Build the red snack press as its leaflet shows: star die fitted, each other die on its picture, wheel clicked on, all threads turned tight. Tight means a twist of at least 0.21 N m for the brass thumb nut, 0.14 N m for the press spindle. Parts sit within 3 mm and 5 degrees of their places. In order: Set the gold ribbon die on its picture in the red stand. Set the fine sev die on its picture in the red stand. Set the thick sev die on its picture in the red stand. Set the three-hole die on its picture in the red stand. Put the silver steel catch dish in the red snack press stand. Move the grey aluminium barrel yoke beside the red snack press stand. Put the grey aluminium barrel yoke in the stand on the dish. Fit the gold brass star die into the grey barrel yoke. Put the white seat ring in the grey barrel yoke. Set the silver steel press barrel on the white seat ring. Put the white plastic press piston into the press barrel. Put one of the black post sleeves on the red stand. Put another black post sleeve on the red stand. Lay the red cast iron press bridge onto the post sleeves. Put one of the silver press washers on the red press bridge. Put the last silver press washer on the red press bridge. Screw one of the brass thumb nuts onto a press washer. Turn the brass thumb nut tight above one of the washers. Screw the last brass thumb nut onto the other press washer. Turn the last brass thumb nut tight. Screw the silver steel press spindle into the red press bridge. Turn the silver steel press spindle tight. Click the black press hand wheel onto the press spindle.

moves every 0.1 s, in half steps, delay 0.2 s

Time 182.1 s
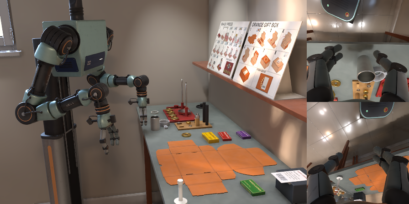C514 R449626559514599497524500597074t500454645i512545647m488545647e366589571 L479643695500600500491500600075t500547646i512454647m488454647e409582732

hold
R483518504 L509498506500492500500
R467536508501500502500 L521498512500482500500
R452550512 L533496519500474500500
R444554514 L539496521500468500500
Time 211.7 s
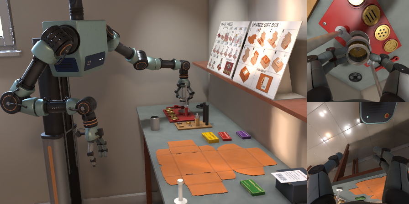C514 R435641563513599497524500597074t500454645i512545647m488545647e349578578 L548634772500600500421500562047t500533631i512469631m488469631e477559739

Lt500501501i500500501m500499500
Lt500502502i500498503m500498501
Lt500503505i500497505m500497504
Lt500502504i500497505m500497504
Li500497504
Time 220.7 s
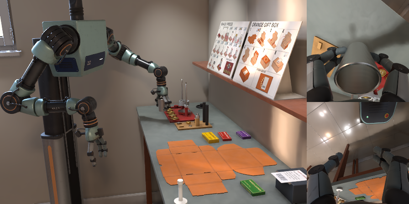C514 R435641563513599497524500597074t500454645i512545647m488545647e349578577 L512635738503600495441506580047t500533633i512469635m488468634e443542765

L546468590496472498500
L548470591499472498500
L551472587500474500500
L552480568500478500500
L551488549501484502500t500488495i500507497m500510495
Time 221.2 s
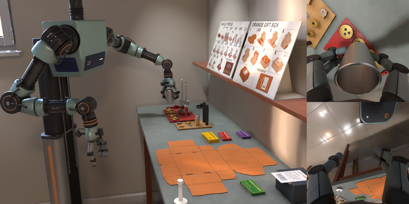C514 R435641563513599497524500597074t500454645i512545647m488545647e349578577 L526627764505600492422509562047t500533633i512469635m488469634e449541764

L553494534505488504500
L559502518508492504500
L557508502509496506500
L553512492511500505500
L541510489509504503500
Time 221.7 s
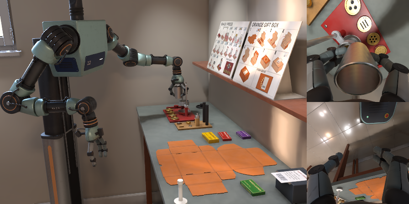C514 R435641563513599497524500597074t500454645i512545647m488545647e349578577 L541628773503600495415505553047t500533633i512469635m488468633e466558748

L523504491507504503500
L507498495
L499496498
hold
hold
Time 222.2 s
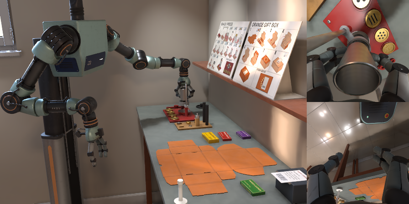C514 R435641563513599497524500597074t500454645i512545647m488545647e349578577 L547630772500600499416501555047t500532632i512469635m488468633e475559741

hold
hold
Lt500489497m500511495
L496494498
hold
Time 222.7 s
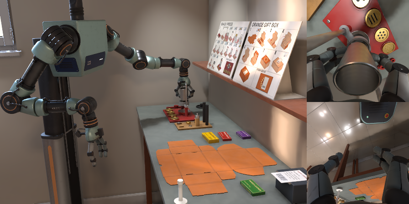C514 R435641563513599497524500597074t500454645i512545647m488545647e349578577 L548630772500600499416501555047t500533632i512469635m488468633e475559741

hold
hold
hold
L496500498500500503500
L496504498498500504500
L498506497
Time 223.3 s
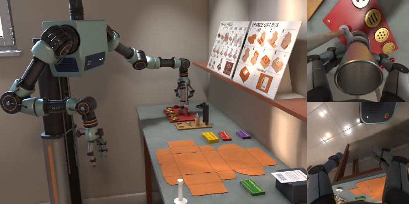C514 R435641563513599497524500597074t500454645i512545647m488545647e349578577 L547630772500600499416501555047t500533633i512469634m488469632e476559740

L498504497
L496502498
L497502500i500506499
L500500500
L502498499
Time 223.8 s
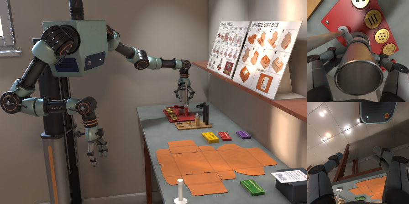C514 R435641563513599497524500597074t500454645i512545647m488545647e349578577 L547633771498600498416500555047t500533633i512469634m488469632e478558739

L502496499
hold
L497496500
L495498496
L493498497
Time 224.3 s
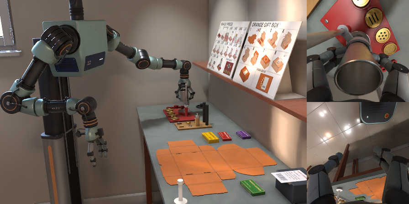C514 R435641563513599497524500597074t500454645i512545647m488545647e349578577 L548633772498600498416500555047t500533633i512469635m488469632e479557738

L496498498
hold
hold
Lt500490497i500506499m500510497
Lt500495499i500503500m500505499
